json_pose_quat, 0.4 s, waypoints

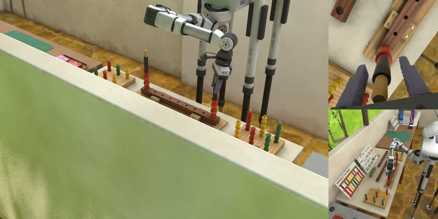R 536 199 201, 12 -13 -98, -70 -71 0, 48. Base. Camera 1873 991 1139, -64 -52 -57, -63 78 0
{"arm": {"position": [0.536, 0.199, 0.201], "rotation": [0.035, 0.921, -0.380, 0.081], "gripper": 0.048}, "base": [0.000, 0.000, 0.000]}

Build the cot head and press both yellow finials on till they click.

{"arm": {"position": [0.535, 0.202, 0.272], "rotation": [0.035, 0.920, -0.382, 0.081]}}
